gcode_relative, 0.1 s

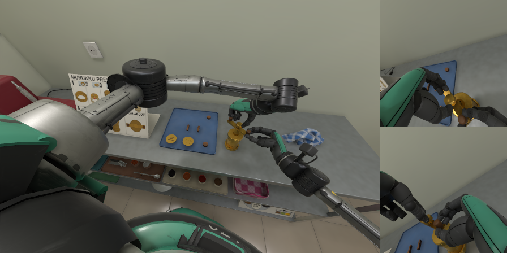R 477 -58 148, 24 92 -30, 97 -25 1, 11, tips 15 33 125, 24 58 125, 7 59 125, -10 43 55, -22 42 51. L 501 -11 179, 0 -1 -100, -71 -71 1, 28, tips 15 -26 124, 23 -69 126, 6 -69 125, -10 -40 66, -22 -39 60. Base. Head 23 46. Camera 102 31 560, 59 27 -76, 39 -92 -3

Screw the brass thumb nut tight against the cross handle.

T1 G91 G1 X0.0 Y0.0 Z0.0 A0.0 B0.0 C0.0 S0.0
T2 G91 G1 X-0.3 Y-0.3 Z-3.0 A0.2 B-0.1 C3.9 S30.2
